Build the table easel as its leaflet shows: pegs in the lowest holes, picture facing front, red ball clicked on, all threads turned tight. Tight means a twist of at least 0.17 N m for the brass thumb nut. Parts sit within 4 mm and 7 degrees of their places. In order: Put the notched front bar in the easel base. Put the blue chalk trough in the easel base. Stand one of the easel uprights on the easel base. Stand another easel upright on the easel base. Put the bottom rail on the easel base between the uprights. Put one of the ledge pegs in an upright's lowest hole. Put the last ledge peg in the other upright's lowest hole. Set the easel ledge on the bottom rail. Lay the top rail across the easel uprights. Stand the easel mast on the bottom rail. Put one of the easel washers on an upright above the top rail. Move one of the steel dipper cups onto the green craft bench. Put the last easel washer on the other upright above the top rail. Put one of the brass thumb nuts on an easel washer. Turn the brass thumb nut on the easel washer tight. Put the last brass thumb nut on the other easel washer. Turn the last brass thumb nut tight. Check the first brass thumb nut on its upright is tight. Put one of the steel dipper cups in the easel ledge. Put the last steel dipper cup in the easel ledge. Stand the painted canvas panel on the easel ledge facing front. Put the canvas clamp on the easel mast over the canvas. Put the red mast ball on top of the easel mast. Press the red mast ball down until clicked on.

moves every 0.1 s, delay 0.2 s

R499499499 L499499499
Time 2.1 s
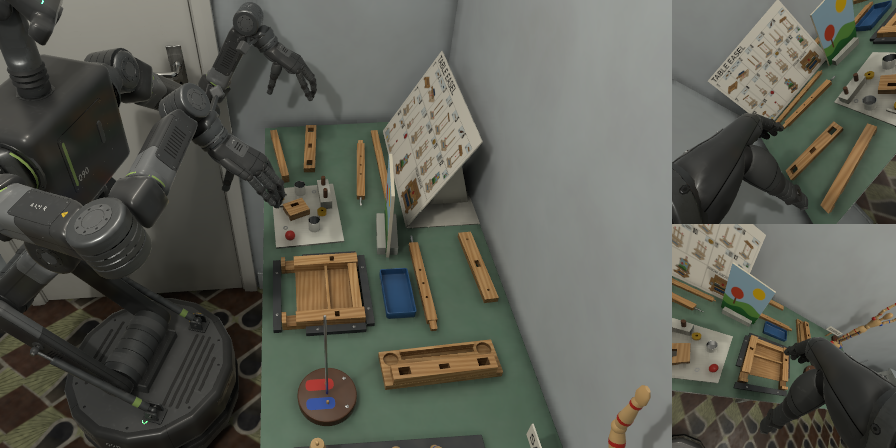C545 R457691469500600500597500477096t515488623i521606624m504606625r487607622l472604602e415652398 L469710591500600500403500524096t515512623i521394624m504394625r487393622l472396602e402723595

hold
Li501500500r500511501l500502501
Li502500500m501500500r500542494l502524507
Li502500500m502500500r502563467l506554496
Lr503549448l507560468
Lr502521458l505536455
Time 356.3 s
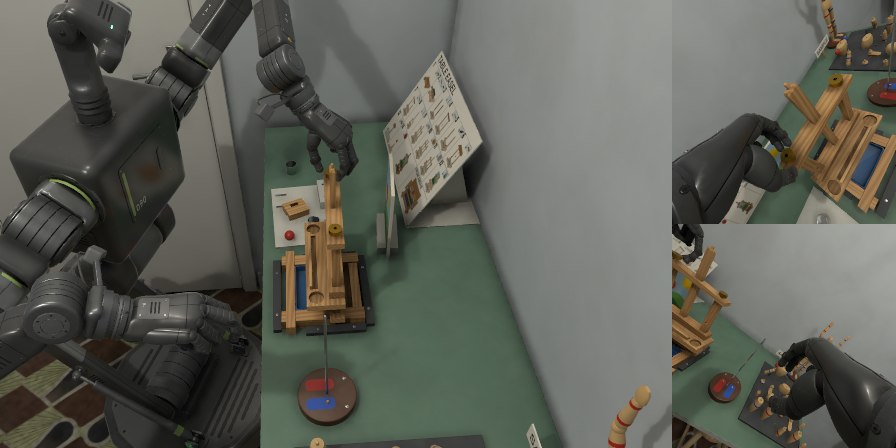C545 R454677370542591506589458514046t515516624i524577625m506577625r490540566l479539559e348681341 L497681473500600500406500534031t515476625i524430625m507430625r490460566l478461560e459612559

L501499499500438500500
L501500500500439500500
L501501501500439501500
L501501502500439500500
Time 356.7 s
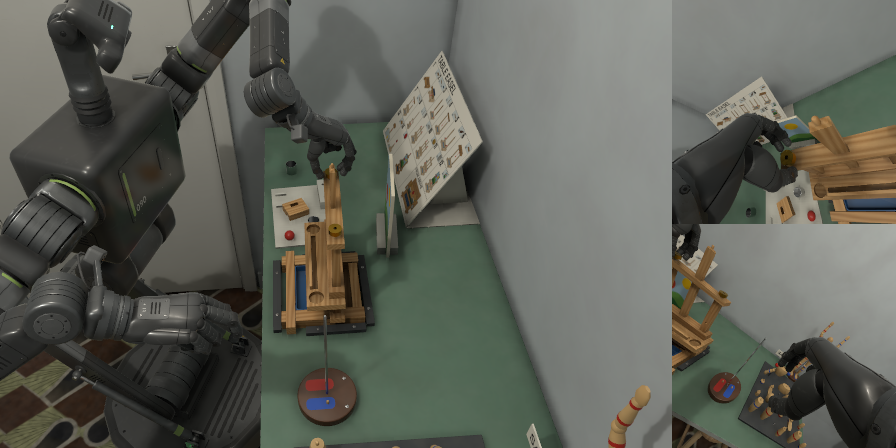C545 R455677370542591506590458514046t515516624i524577625m506577625r490540566l479539559e348681341 L498681473501600500411500455031t515476625i524430625m507430625r490460566l478461560e464608539

L501500502499442500500t500498500i499500500e505505459
L501499501500450500500t501494499i499502500m500502499l501500499
L501499501500463500500t500498500m500502500l501500500
L501500501500480500500t500495499m500503500l500500499
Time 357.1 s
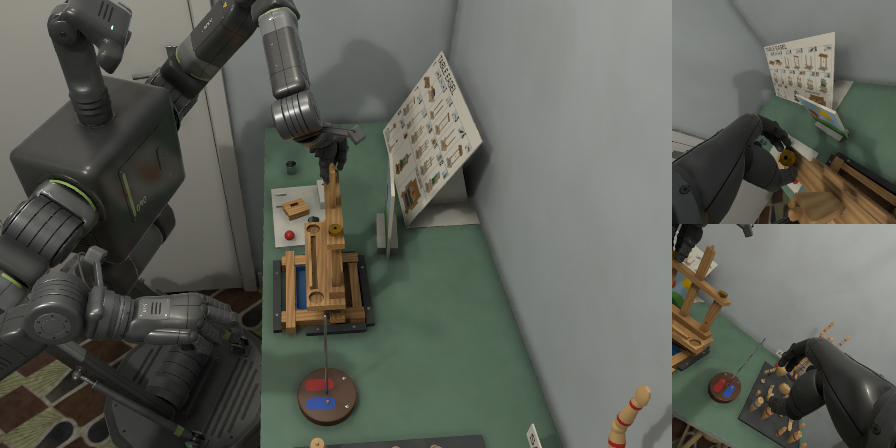C545 R455677370542591506590458514046t515516624i524577625m506577625r490540566l479539559e348681341 L498681473501600500470500405030t515475625i524430625m507430625r490460566l478461560e466608520

L500500501499493500500t500502500m500500501l500500501
Lt500501500m499500500l500500501
Lt500498500i500503500m500504500l501500500
L500499501500500500500i500504500m500505500
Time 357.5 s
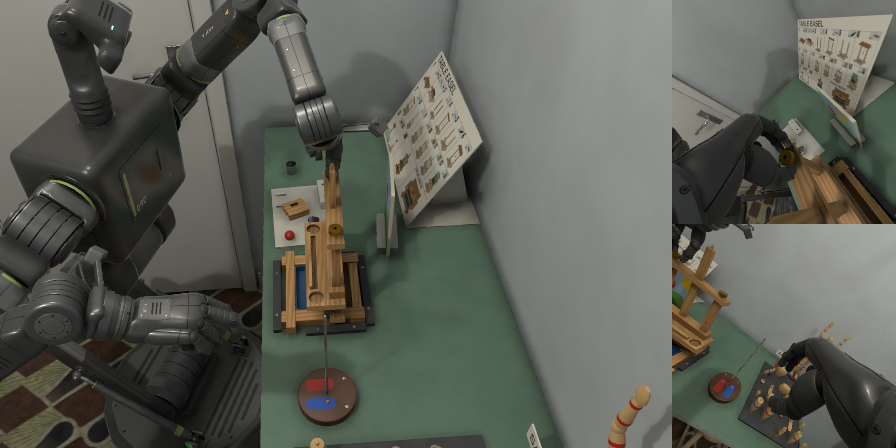C545 R455677370542591506590458514046t515516624i524577625m506577625r490540566l479539559e348681341 L498681473501600500495500400025t515472624i523432625m507433625r490460566l479461560e468610515

Lt500496500i500504500m500505500
L501500501t500501500i500504500m500501500
Lt500499500i501500500m500502499
Lt500493498i500501499m500504498r500500499l500500499
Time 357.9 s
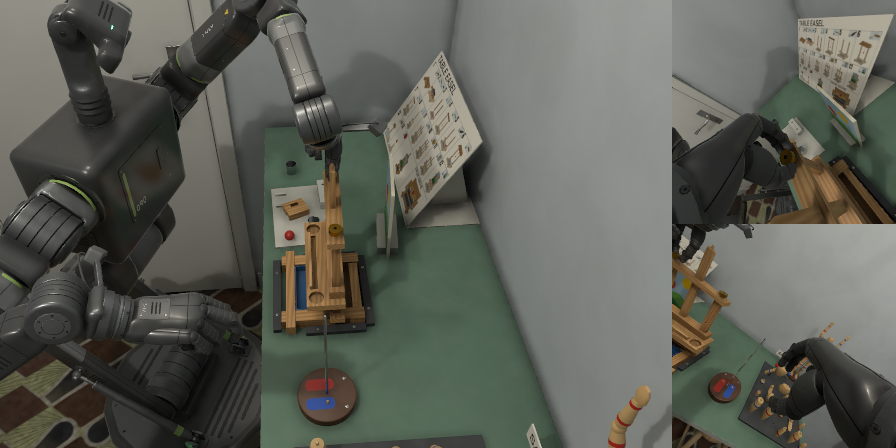C545 R455677370542591506590458514046t515516624i524577625m506577625r490540566l479539559e348681341 L498681473501600500495500400020t515471624i523436625m506436626r490460566l479461560e468609515

Lt501487497i499504499m500506498r500500497l500500497
Lt501486496i499505498m499507497
L500499502500504500500m499508497r500500497l501500497
L500499502500516500500r500500497
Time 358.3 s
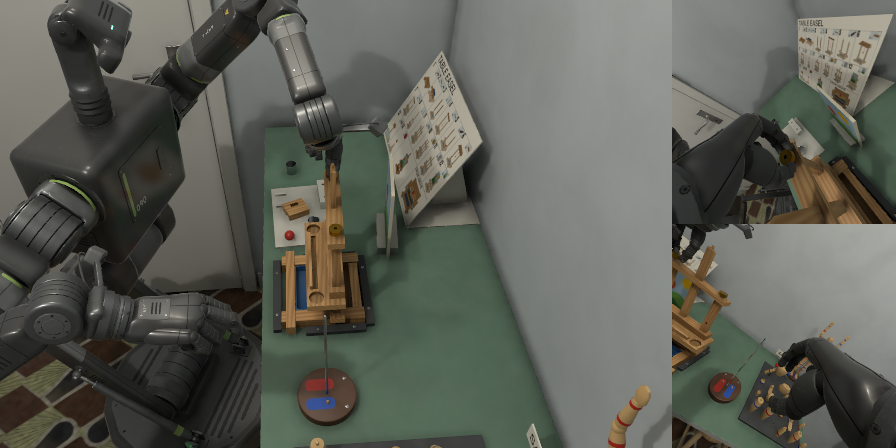C545 R455677370542591506590458514046t515516624i524577625m506577625r490540566l479539559e348681341 L498681473501600500495500400017t516469624i523438625m507437625r490460564l479461558e468610515

L499499501500531500500t500492498i500503500m500506498l501499498e494493513
L499499501500546500500t499492498r500500497l500500498
L499499501500555500500l500500498
L499500502500559500500r500499497l500500498e496498544
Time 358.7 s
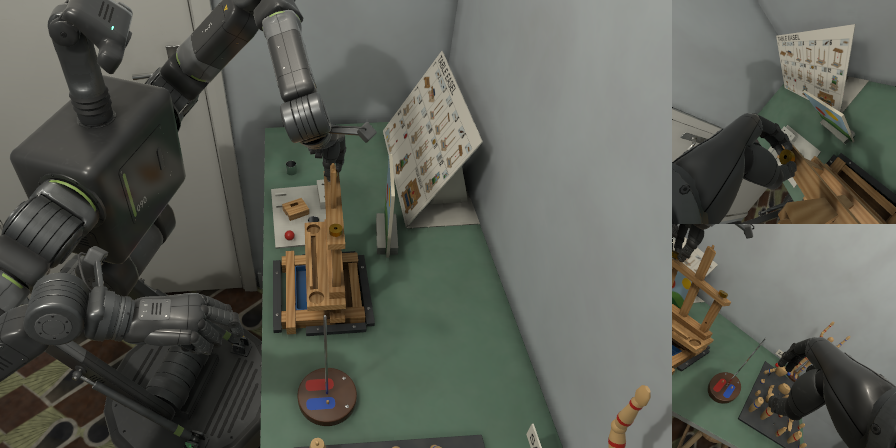C545 R455677370542591506590458514046t515516624i524577625m506577625r490540566l479539559e348681341 L498681473501600500468500405017t516469624i524438625m506437625r490460561l479461555e467608518

L499500502501560500500t499489497i499504499m500506498l500499498
L499500502501560500500t499487496m500507497r500499498
L499500502500560500500i499505498r500499498l500499499e501521561
L499500502500561501500l500499499
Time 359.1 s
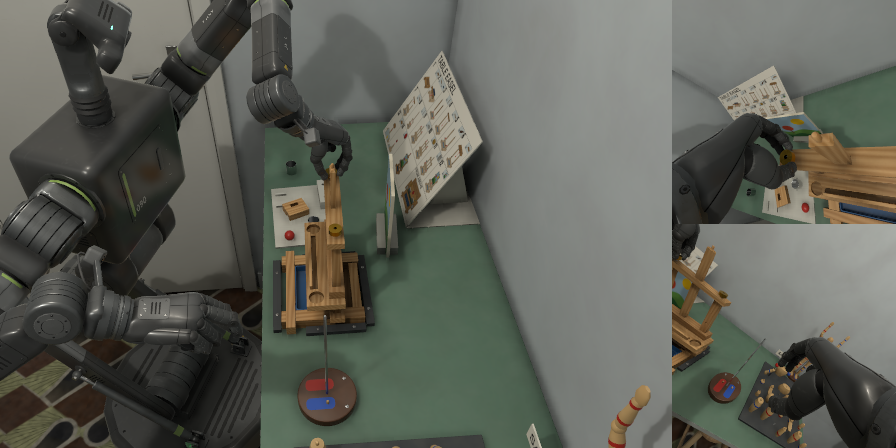C545 R455677370542591506589458514046t515516624i524577625m506577625r490540566l479539559e348681341 L498681473500600500410501457017t516470624i524438625m506437625r490459558l479460552e465608534

L499500503500560501500t498487496r499499499e499534560
L500500503500558500500r499498499l500499499
L501500503500554500500
L501500503500552500500
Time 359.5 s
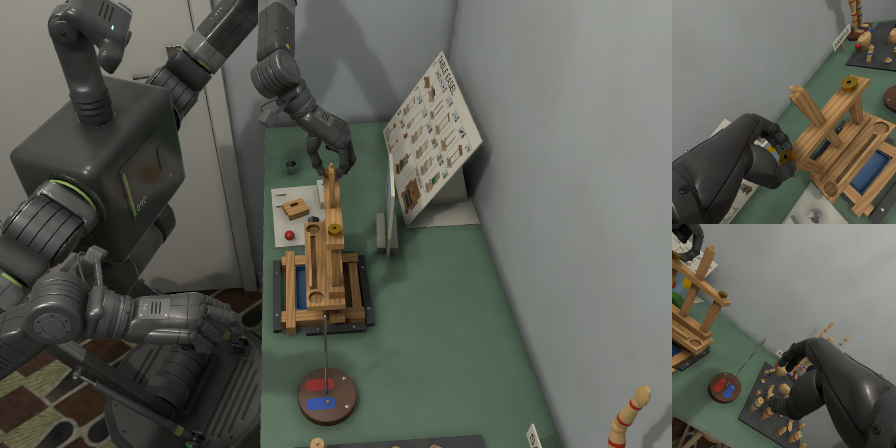C545 R455677370542591506590458514046t515516624i524577625m506577625r490540566l479539559e348681341 L497682473500600501406500535016t516469624i524438625m506437625r490458556l478459551e466618557

L502500503500549501500e509540521
L502500502500549501500e516546513
L502500502500551501500e523552502
L502500503500553502500e525547491
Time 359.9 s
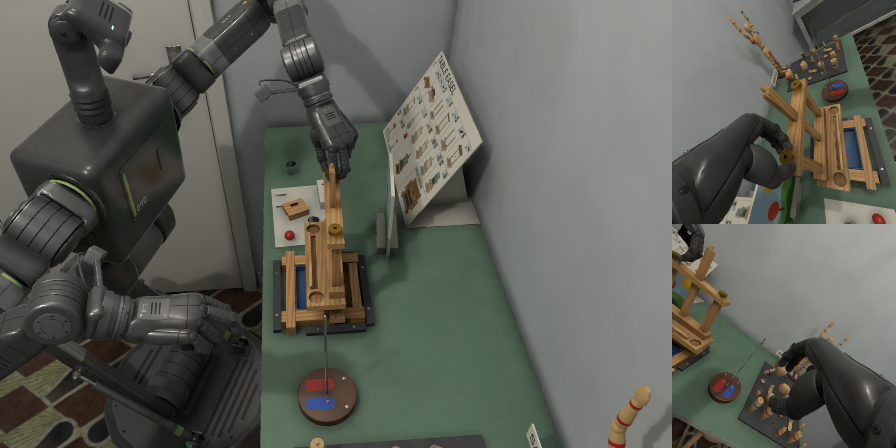C545 R455677370542591506590458514046t515516624i524577625m506577625r490540566l479539559e348681341 L497682473501600501451500587016t516469624i524438625m506436625r490457556l478458550e467632570

L502500503500556502500
L501500502500559502500
L501500501500561501500
L501500500500561501500e525506452
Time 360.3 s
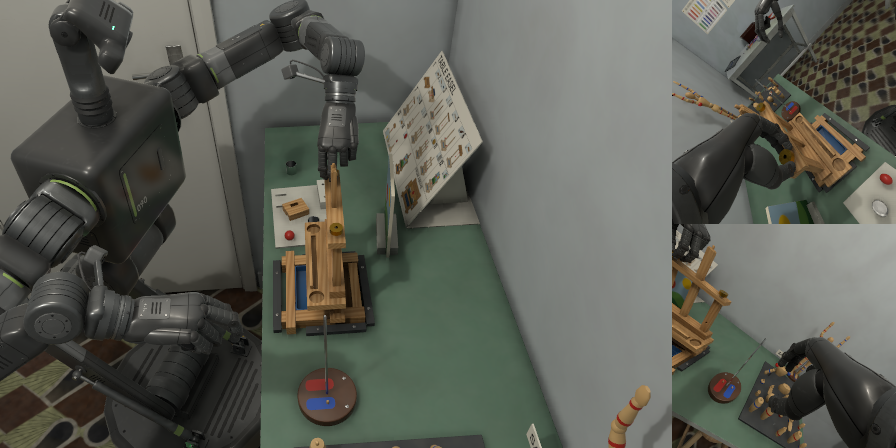C545 R455677370542591506590458514046t515516624i524577625m506577625r490540566l479539559e348681341 L498682474501600501521499598016t515469624i524438625m506436625r490457556l478458550e476649568

L501500500501562501500t499491497i499504499m500507498e521496448
L501500501501560500500t499489497i499505499m500508498
L501499501500553500500t499490497i500504499m500507498
L500500501500547500500t499488497m500508498e508493461
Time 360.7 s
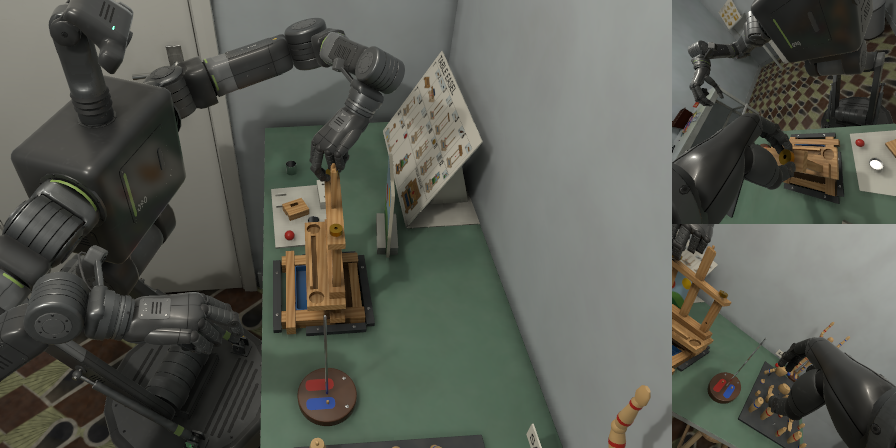C545 R455677370542591506590458514046t515516624i524577625m506577625r490540566l479539559e348681341 L498682474500600500586500551017t515469624i523438625m506436625r490457556l478458550e485652551

L500500500501544500500i499504498m499508497e499471465
L500500500501543499500t500487496i499504499e489447468
L500500501501543499500e482438466
L500499501500542500500t499489496m500507497e478445468
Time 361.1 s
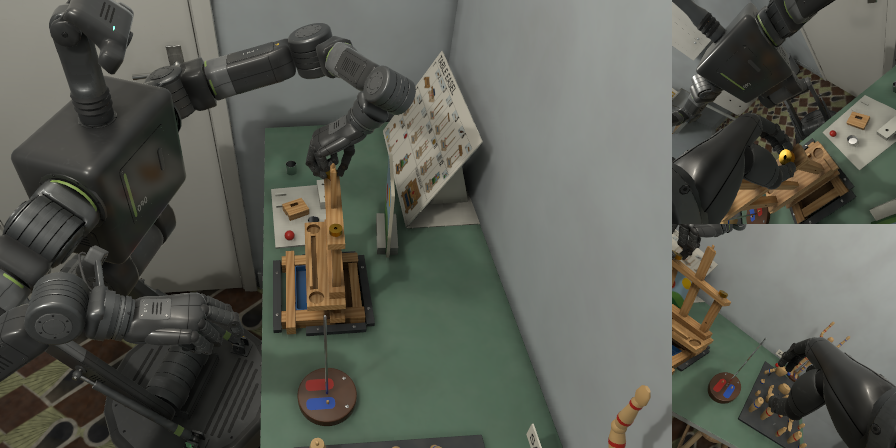C545 R455677370542591506590458514046t515516624i524577625m506577625r490540566l479539559e348681341 L498682473500600500599500490016t515469624i523439624m506437626r490457556l478458550e489648535

L501500501500539500500t499490497i500503499m500506498e480459470
L501500502500531500500t499492498m500505498e485473478
L501499502500517500500
Lt499491498i499502499
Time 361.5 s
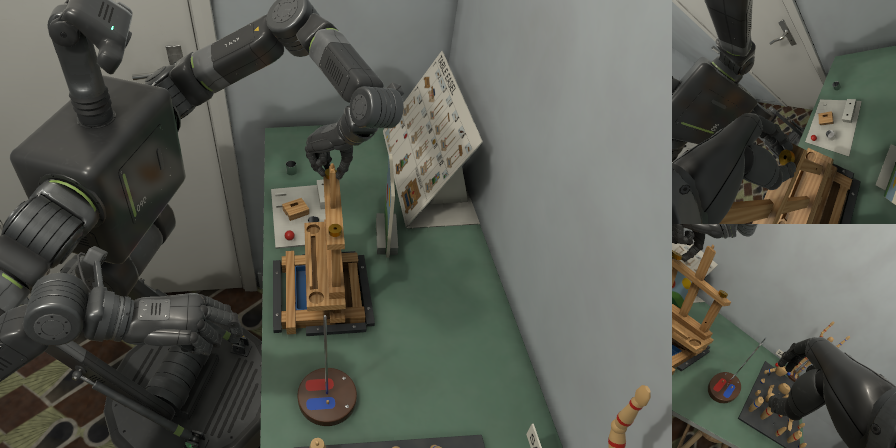C545 R455678370542591506590458514046t515516624i524577625m506577625r490540566l479539559e348681341 L498682473500600500580500440017t515469624i524439625m506437626r490457556l478458550e481627522

L500500502500501500500
L500500501
Lt500492498m500504499
Lt500497499i500501500m500501499
Lt500501500i500499500m500499500
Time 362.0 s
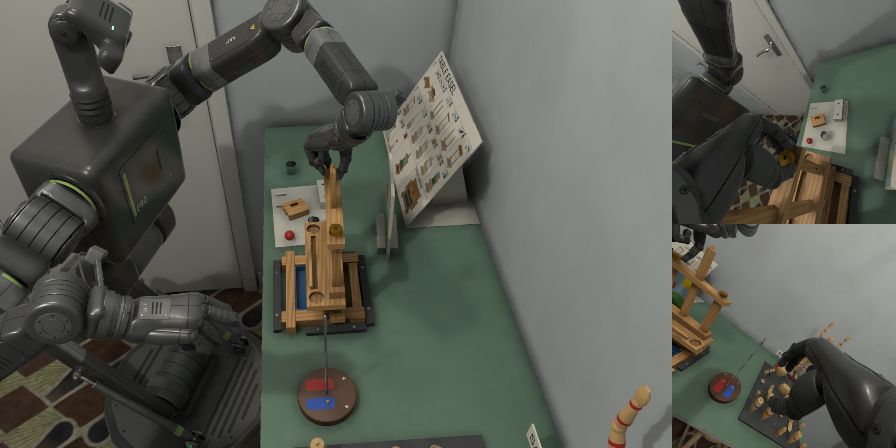C545 R455677370542591506590458514046t515516624i524577625m506577625r490540566l479539559e348681341 L498682473500600500574500432017t515470624i523439624m506437625r490457556l478458550e479624520

Lt500501500i500499500m500499500
Lt500502500i500498500m500498500
Lt500502500i500497500m500498500
Lt500505500i500495500m500495500r500501501l500500501
Lt500504500r500502504l500501503
Li500496501l501503504
Lr500501506l501501504
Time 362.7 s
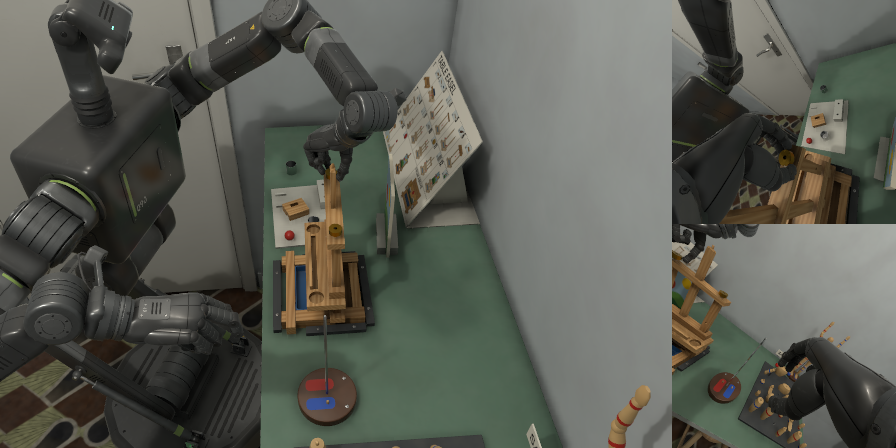C545 R455677370542591506590458514046t515516624i524577625m506577625r490540566l479539559e348681341 L498682473500600500574500433025t515474624i523435624m506433625r490457556l478458551e479624519

L500499501500499500500l500500502
L500499501500488500500r500500502l500500502
L500499501500474500500r500500502
L500500502499458500500r500500502l501500502
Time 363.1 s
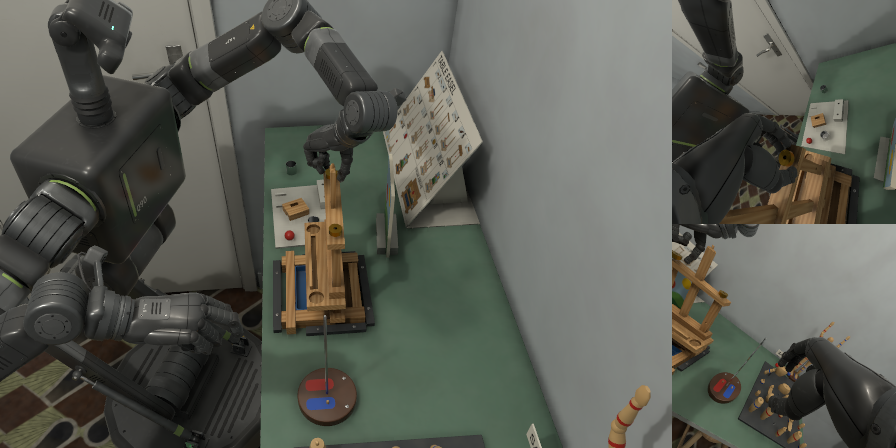C545 R455677370542591506590458514046t515516624i524577625m506577625r490540566l479539559e348681341 L498682473500600500574500433031t514476624i523431625m506430626r490459562l478460555e479624519

L500500502499447500500r500500502e507514534
L500500502499441500500r500500502l500500502e507520547
L500499502499439500500e505525555
L499499502499439500500r500501501l500500501e501529560
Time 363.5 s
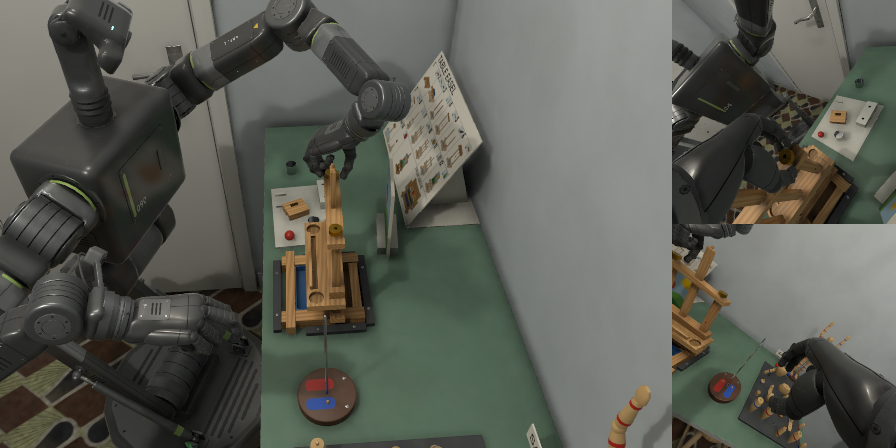C545 R455677370542591506590458514046t515516624i524577625m506577625r490540566l479539559e348681341 L498682473501600500597499476031t514476624i523431625m506430626r490459564l478460557e481627527

L499499502499440500500l501500501e495529560
L499498501499438500500
L499498501499438500500
L499498501499439499500e471488545
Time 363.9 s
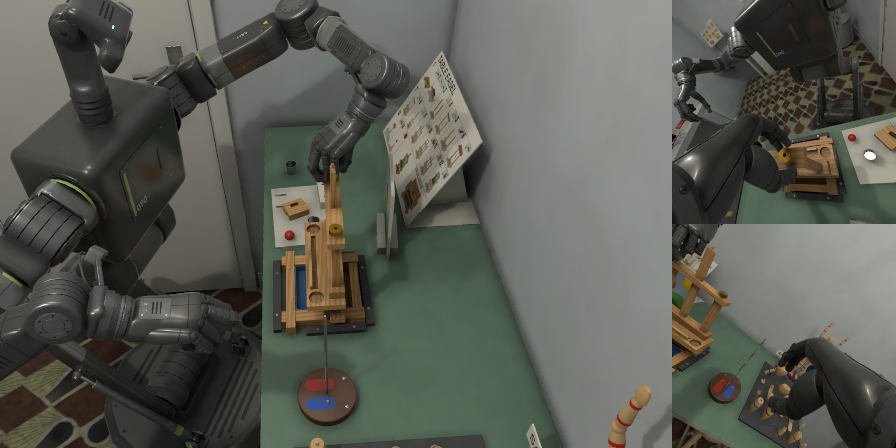C545 R455677370542591506590458514046t515516624i524577625m506577625r490540566l479539559e348681341 L499682473501600501584499554031t514476624i523431625m506430626r490460566l478460559e482637548

L498499501499440499500
L498498500499444499500e468473525
L499499500499448499500
L500499500499452500500e472462501
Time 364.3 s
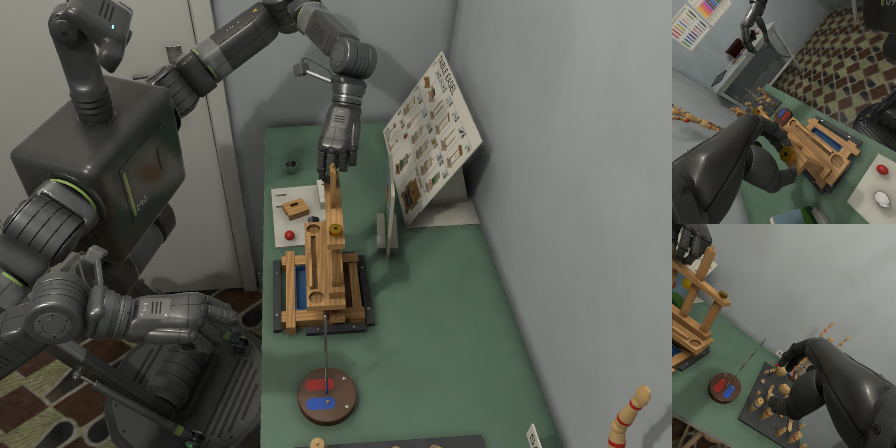C545 R455677370542591506590458514046t515516624i524577625m506577625r490540566l479539559e348681341 L498682474500600501517499599031t514476624i523431625m506430626r490460566l479461559e472635566

L500499499499455500500
L500499500499457500500
L500499500499457500500e482464478
L500499500500456500500e494477476
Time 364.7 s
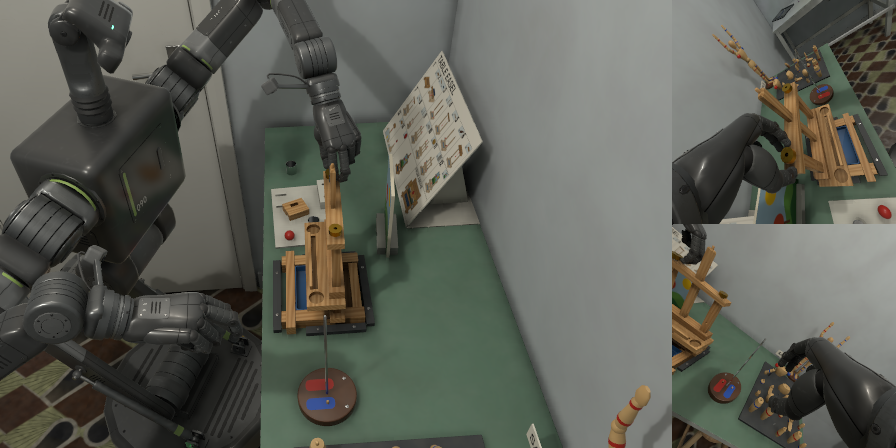C545 R455677370542591506590458514046t515516624i524577625m506577625r490540566l479539559e348681341 L498682473500600500453500588031t514476624i523431625m506430626r490460566l479461559e461621567

L501500499500454500500e507489474
L502500499499449500500e518497469
L502500499499444500500e523499459
L502499499499440500500
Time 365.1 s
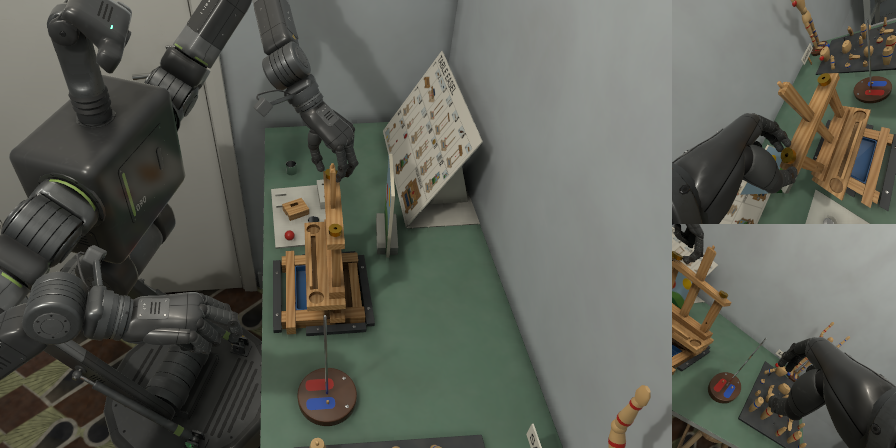C545 R454677370542591506590458514046t515516624i524577625m506577625r490540566l479539559e348681341 L497682473500600501412500548031t514476624i523431625m506430626r490460566l479461559e458611559

L502500500500439500500
L501499500500439500500
L501500501500439500500e501491441
L501500501500438500500
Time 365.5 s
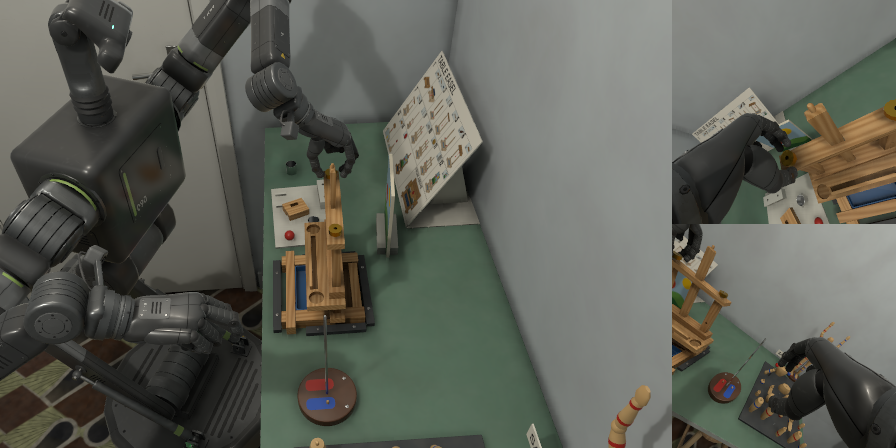C545 R455677370542591506590458514046t515516624i524577625m506577625r490540566l479539559e348681341 L498682473500600500404500472031t514476624i523431625m506430626r490460566l479461559e464608541

L502500501500439500500t501499500i500502500m501502500e513512459
L501500501500447500500t501497500
L501501502500457500500t500499500
L501500502500473500500t500497500i500502500m500502500
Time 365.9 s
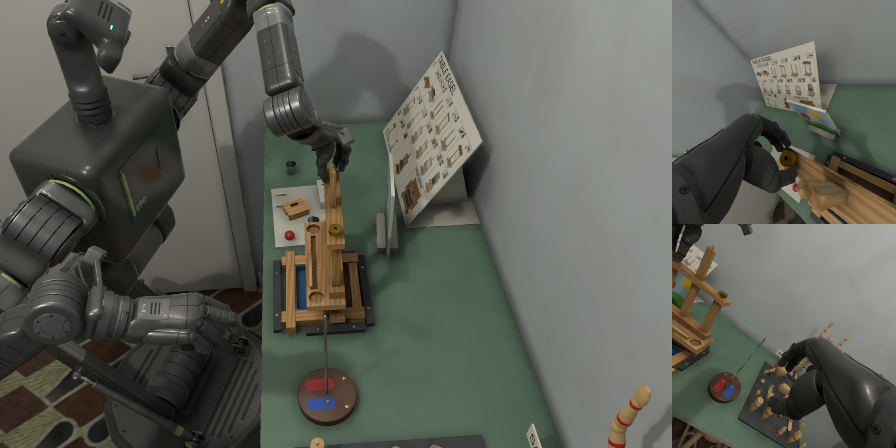C545 R454677370542591506590458514046t515516624i524577625m506577625r490540566l479539559e348681341 L498681473501600500456500410030t515476624i523431625m506431626r490460566l479461559e466607520

L500499501t500499500i501500500m500501500
hold
Lt500499500i500502500m500502500
Lt500496500i500505500m500506500
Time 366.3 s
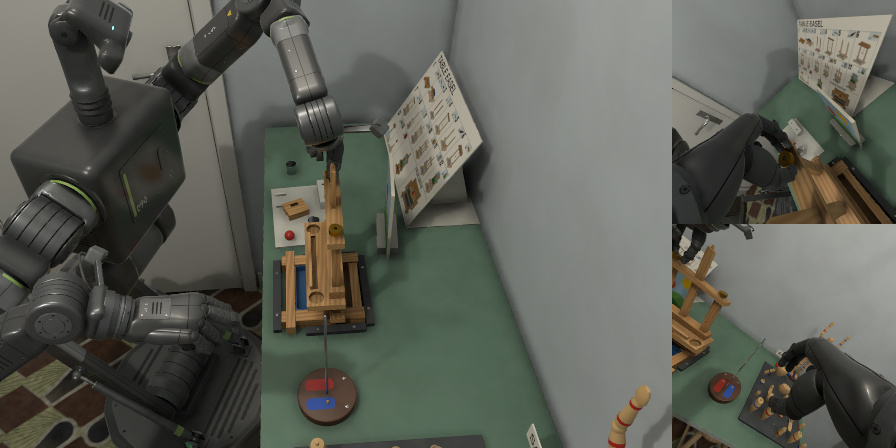C545 R455677370542591506590458514046t515516624i524577625m506577625r490540566l479539559e348681341 L499682473501600501496501400025t515473624i523433625m507433626r490460566l479461559e469611515

Li500505500
L500500501499500500500t500496500i500505500m500502500
L500500501t500496499i499501499m499503498
Lt500491497i499503498m499505497r500500498l500500498
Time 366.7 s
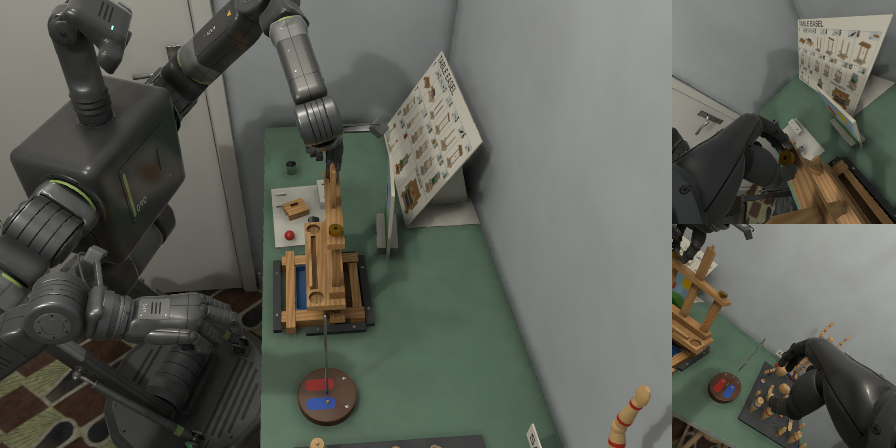C545 R455677370542591506590458514046t515516624i524577625m506577625r490540566l479539559e348681341 L499682473500600501495501400020t515472624i524437626m507436626r490460566l479461559e469611515

L500500501500501500500t500490497m500506497r500500497
L500499501500511500500t500493498m500505498r500500497l501500497
L500499501500525500500t500492498i500502500r500500497
L499499502500540500500r500500497l501499498e494492520
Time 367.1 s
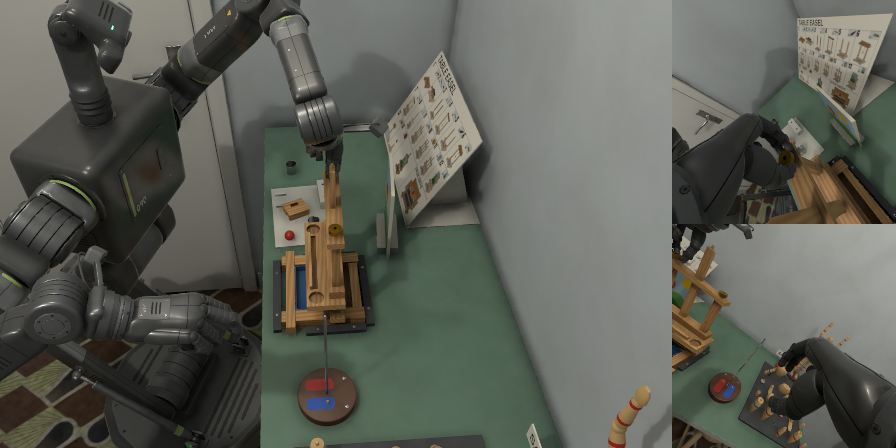C545 R455677370542591506590458514046t515516624i524577625m506577625r490540566l479539559e348681341 L499682473500600500495500400017t515470624i523439624m506437625r490460564l479460558e469611515

L498499502500552500500r500500497l500500498
L498499502500559500500m500505498r500500497l500500498
L498499502500561500500t499490497i499503499m500506498r500499497l500500498e497502549
L499499503501560500500t499488497i499504499l500499498
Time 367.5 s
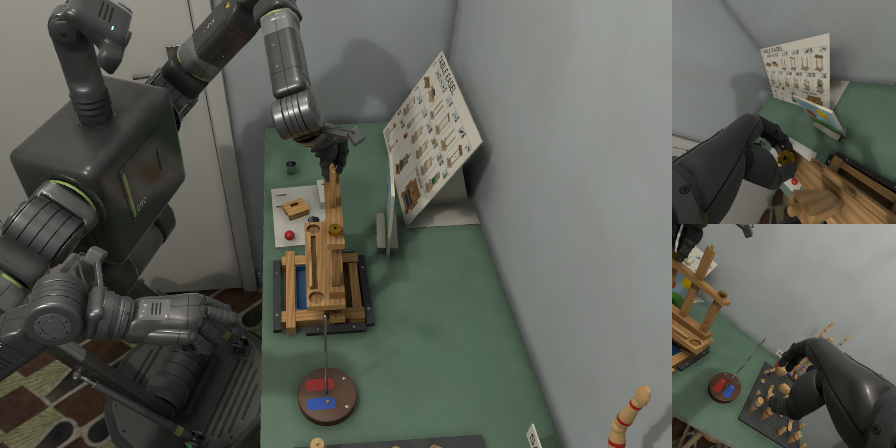C545 R455677370542591506590458514046t515516624i524577625m506577625r490540566l479539559e348681341 L498682472500600500450500413017t516470624i524439625m506437625r490460561l479460555e467609523

L499500503501561500500m500506498r500499498l500499498e499516559
L499500503500561500500r500499498
L499500503500561500500t497488496m500507497l500499499e499533563
L500500503500559500500r500499499l500499499
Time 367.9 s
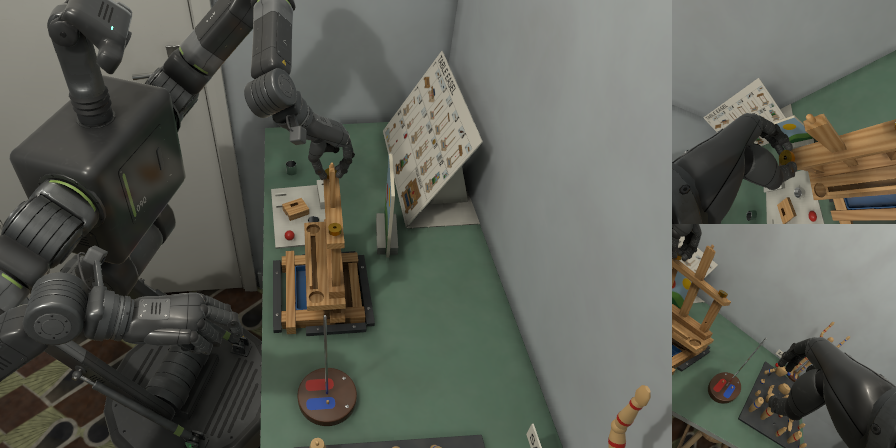C545 R455677370542591506590458514046t515516624i524577625m506577625r490540566l479539559e348681341 L498682472500600500403500477017t517470624i523439625m506437625r490459558l478459552e467611543

L501500503500555500500e499537546
L501500503500553500500
L501499503499551500500t498489497m499508497r499498499
L501499502499550501500e512544517
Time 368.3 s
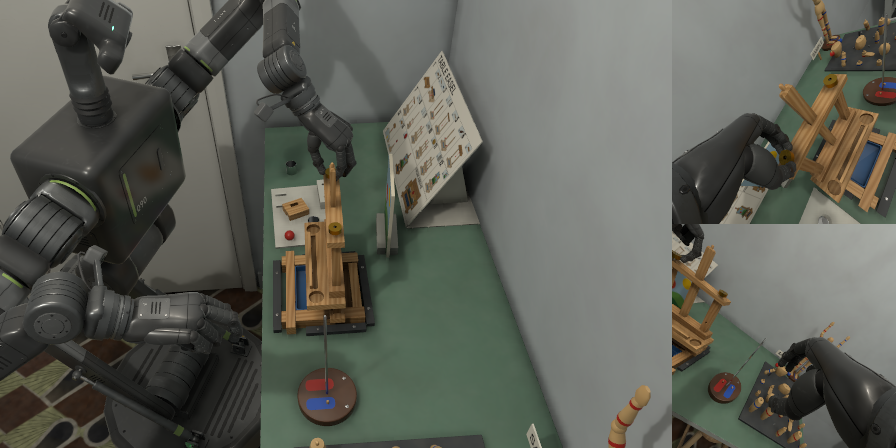C545 R455677370542591506590458514046t515516624i524577625m506577625r490540566l479539559e348681341 L497682473500600501415500553016t516469624i523438625m507436625r490458556l478458551e467625564

L502499502500550501500e521551505
L503500503500551501500e525551494
L502500503500555501500
L501500502500558501500
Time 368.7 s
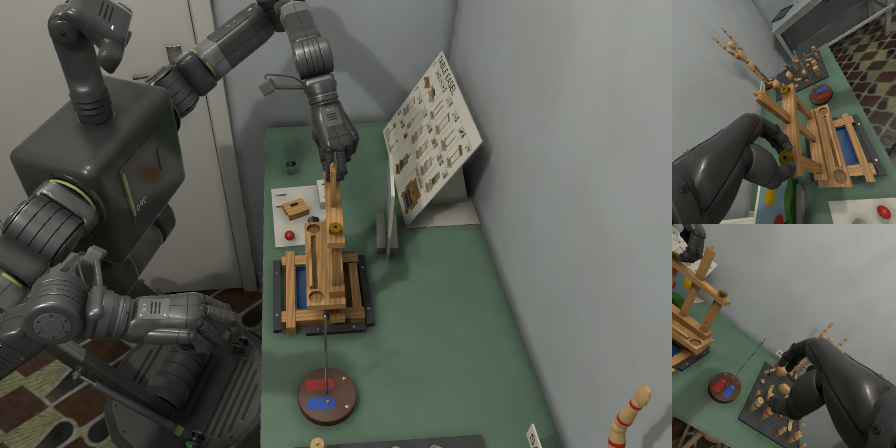C545 R455677370542591506589458514046t515516624i524577625m506577625r490540566l479539559e348681341 L497682473501600501468499595016t515469624i523439625m506436625r490457556l478458551e471641571

L501500501500561501500
L501500501500561501500
L501500501500562501500t498493498i500503499m500507498e523501449
L501500501501561500500i500502499
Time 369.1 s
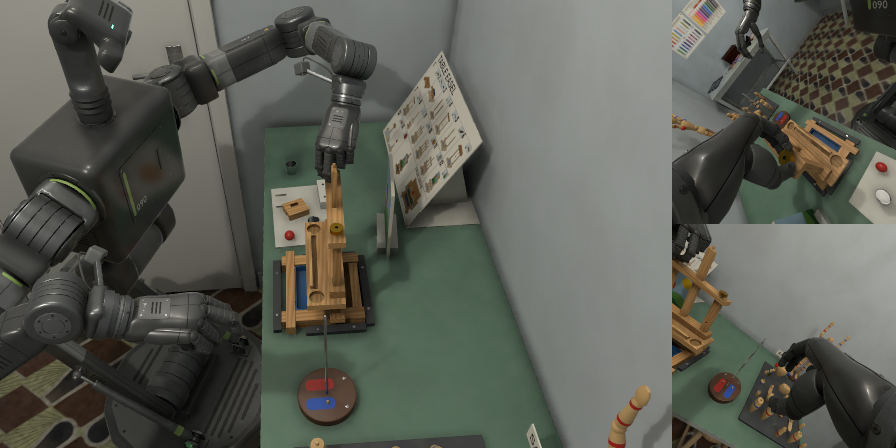C545 R455677370542591506590458514046t515516624i524577625m506577625r490540566l479539559e348681341 L498682474501600500542499591016t515469624i523439625m506436625r490457556l478458551e480652562

L501499501501557500500t499491497i500503499m500507497e514493449
L501500500501548500500t500489497m500508497
Re500499500 L501500500501544500500t500488496e502479465
L500500500500543500500t499487496i499504499m500509497e493456469
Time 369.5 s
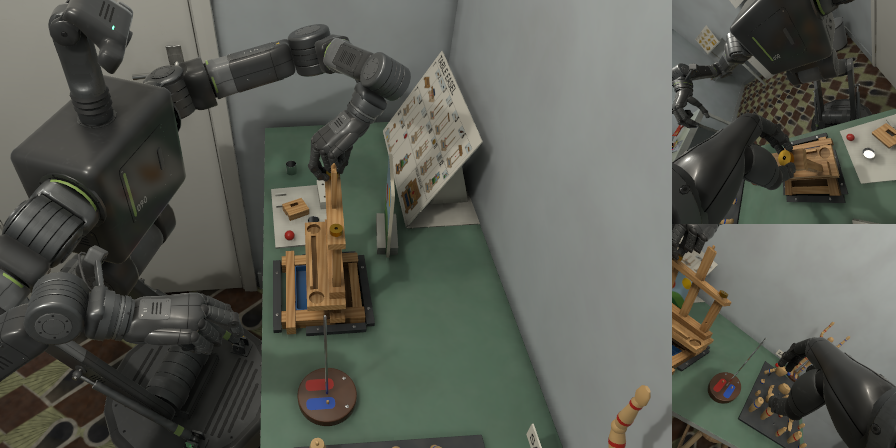C545 R455677370542591506590458514046t515516624i524577625m506577625r490540566l479539559e348681341 L498682474500600500595500532017t514470624i524439625m506437625r490457556l478458551e488653543

L500499501500543499500e484438469
L500499501500543499500t499489497i499503499m500508497e479439466
L501499501500540500500t499492498i500502500m500507498e479453468
L501500501501535500500e483469475
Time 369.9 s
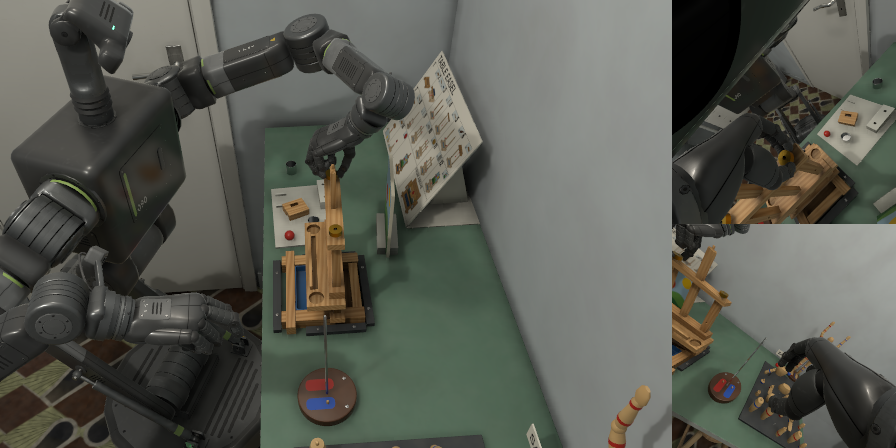C545 R455677370542591506590458514046t515516624i524577625m506577625r490540566l479539559e348680341 L498682473500600500597500474016t515469624i524440625m506437626r490457556l478458551e486639529

L501500502500523500500
L500500502500510500500e495492494
hold
hold
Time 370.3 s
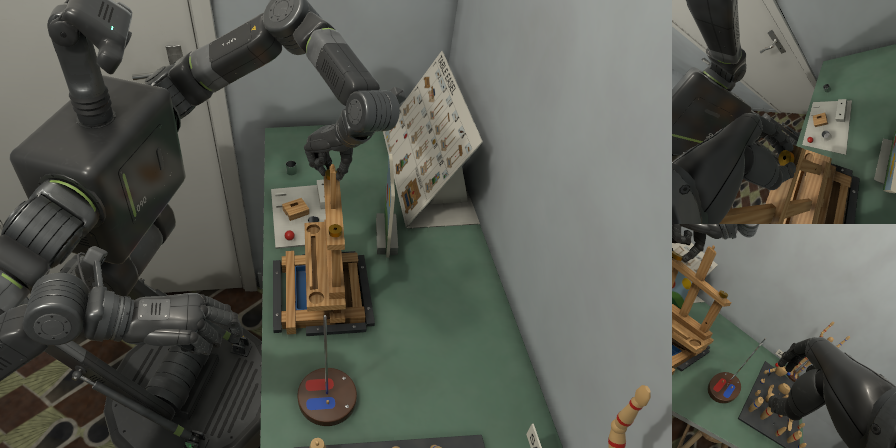C545 R455677370542591506590458514046t515516624i524577625m506577625r490540566l479539559e348680341 L498682473500600500575500434017t515470624i524440625m507437626r490457556l478458551e480625520

hold
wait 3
L500500500
hold
hold
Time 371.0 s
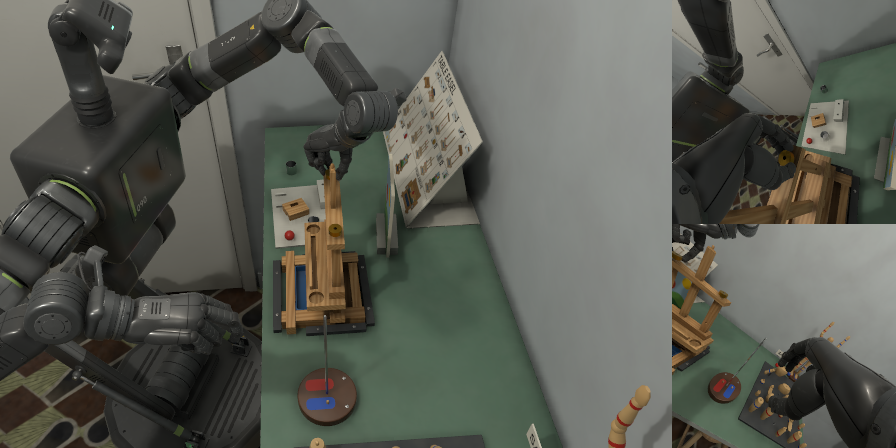C545 R455677370542591506590458514046t515516624i524577625m506577625r490540566l479539559e348680341 L498682473500600500574500433017t515470624i524440625m507437626r490457556l478458551e479624519

hold
Lt500493498i499501499m500505498
Lt500498500i500501500m500502500
Lt500501500i500499500m500499500
Lt500501500i500499500m500499500
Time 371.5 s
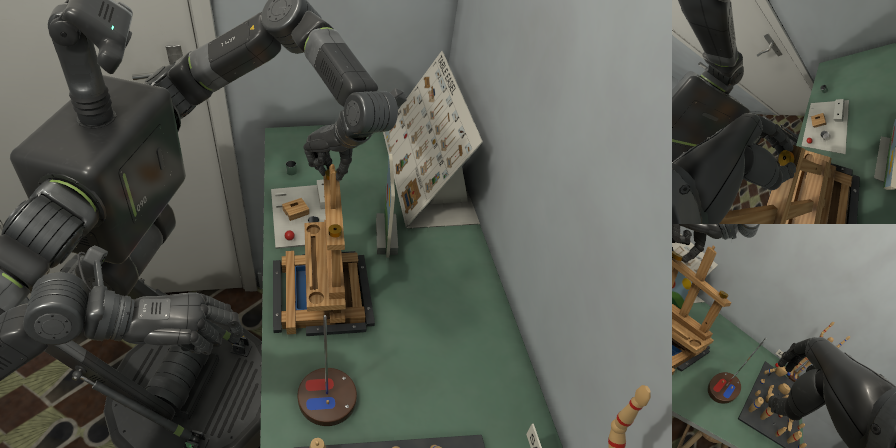C545 R455677370542591506590458514046t515516624i524577625m506577625r490540566l479539559e348680341 L498682473500600500574500433017t515470624i524440625m507437626r490457556l478458551e479624519

Lt500502500i500498500m500498500
Lt500502500i500497500m500497500
Lt500505500i500493500m500494500r500501501l500501501
Lt500504500i500493500r500501502l500500503
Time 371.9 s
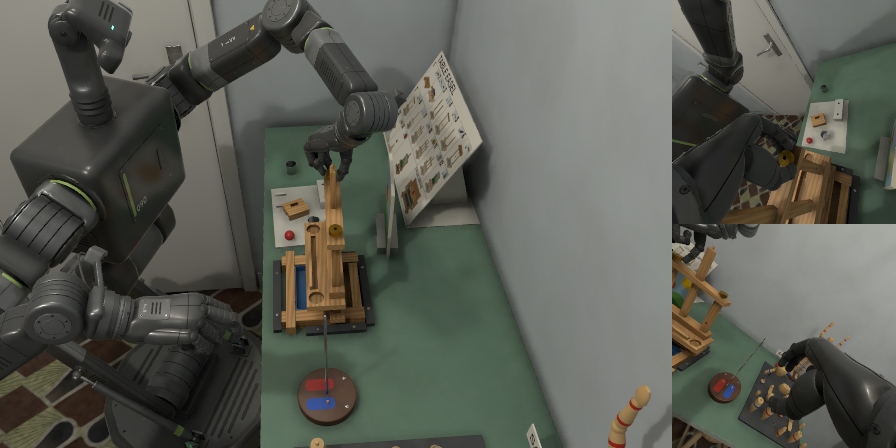C545 R455677370542591506590458514046t515516624i524577625m506577625r490540566l479539559e348680341 L498682473500600500574500433021t515472624i524438625m507435626r490457556l478458551e479624519

Lt500502500m500498499r500502506l500501504
Lr500501504l501502506
L499499502500498500500r500501507
L499499502500487500500r500501505l500500502
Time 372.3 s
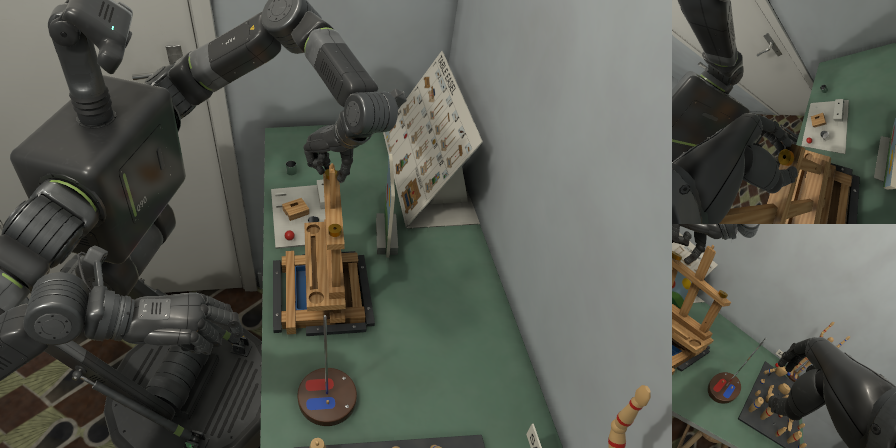C545 R455677370542591506590458514046t515516624i524577625m506577625r490540566l479539559e348680341 L498682473500600500574500433031t515476624i524431625m507430625r490459560l478459554e479624519

L499500502500473500500l500500502
L500500502499458500500
L500500501499446499500r500500501e507514535
L499499501499441500500l501501501e507520547
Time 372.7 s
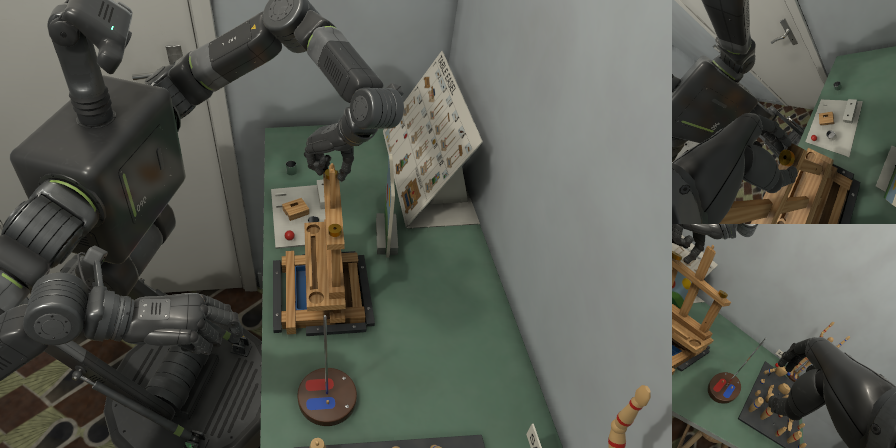C545 R455677370542591506590458514046t515516624i524577625m506577625r490540566l479539559e348680341 L498682473500600500588500452031t515476624i524430625m507430625r490460565l478460559e480625521

L498500502499439500500e506528556
L498499501499439500500e501532561
L499499501499439500500e495529559
L499498501499439500500
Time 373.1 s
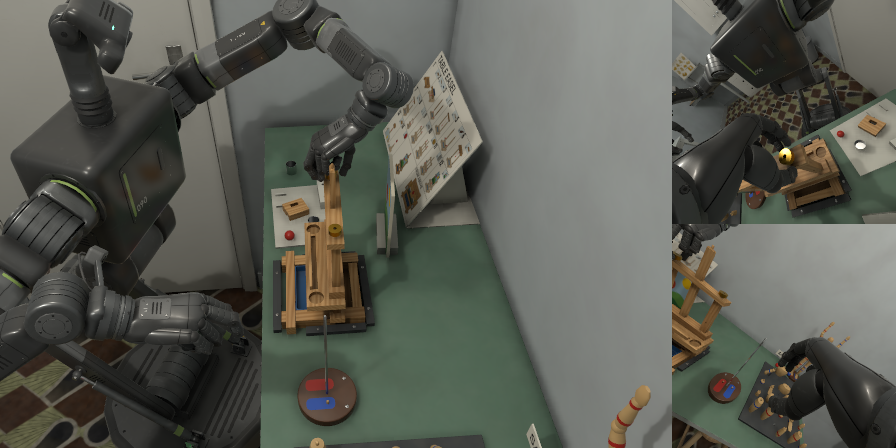C545 R455677370542591506590458514046t515516624i524577625m506577625r490540566l479539559e348680341 L498682473501600501596499528031t515476624i524430625m507430625r490460566l479461560e482632538

L499498500499439500500
L499498500499439499500e471488544
L499499500499440499500e468478535
L499499500499444499500
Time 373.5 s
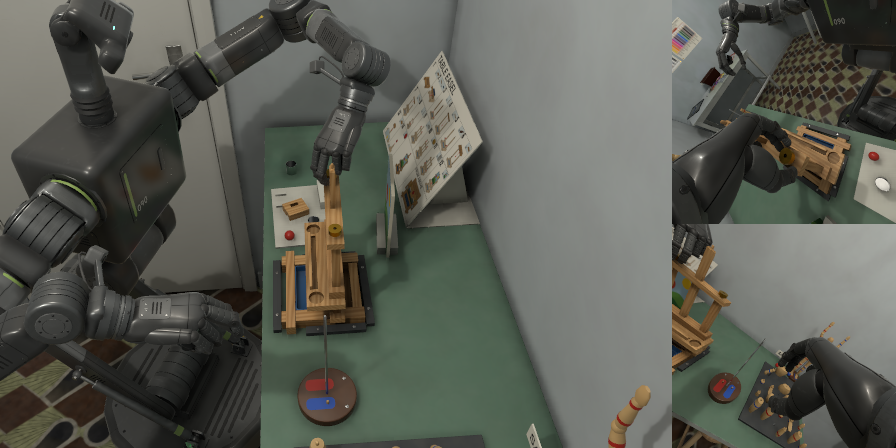C545 R455677370542591506590458514046t515516624i524577625m506577625r490540566l479539559e348681341 L498682473500600501545499590031t515476624i524430625m507430625r490460566l479461560e478638559

L499499500499448499500e470466512
L499499500499452500500
L500499500499456500500e473457490
L500499499499457500500
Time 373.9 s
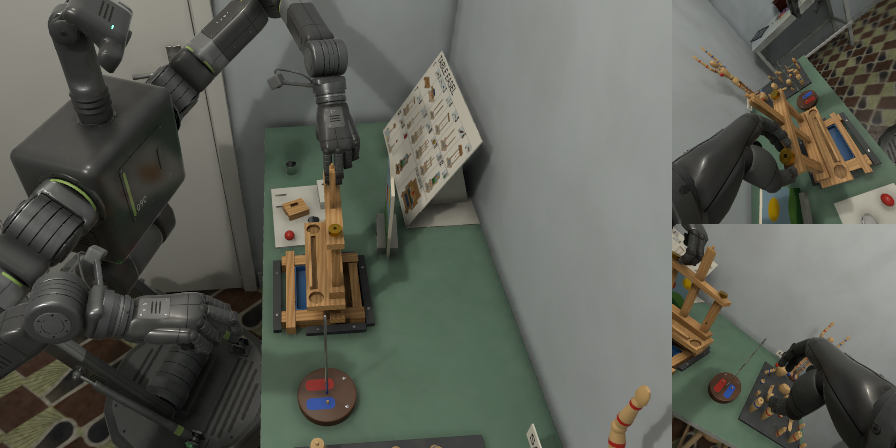C545 R455677370542591506590458514046t515516624i524577625m506577625r490540566l479539559e348680341 L497682473501600501472499596031t515476624i524430625m507430625r490460566l479461560e466628568

L500499500500457500500e483465477
L500499500500456500500e497481477
L502500500499454500500e509492476
L503500499499449499500e518497468
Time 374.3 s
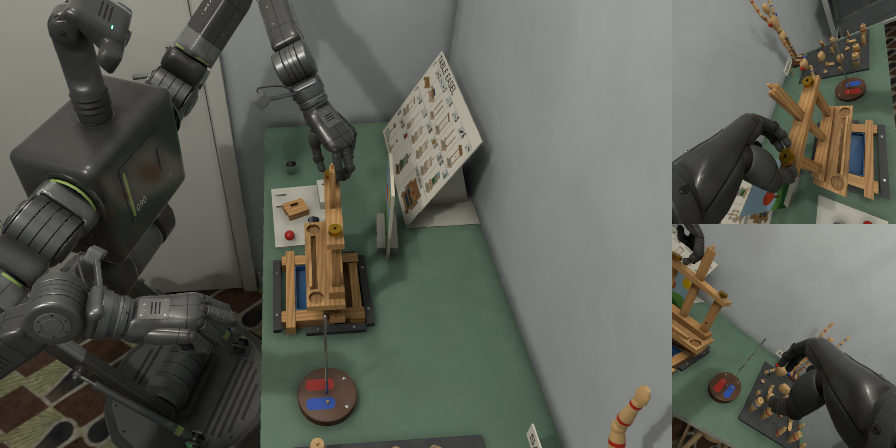C545 R454677370542591506590458514046t515516624i524577625m506577625r490540566l479539559e348680341 L497682473500600501424499565031t515476624i524430625m507430625r490460566l479461560e457613562

L502500499499444500500e522498458
L501500499499439500500
L501499499499438500500
L501499500500439500500
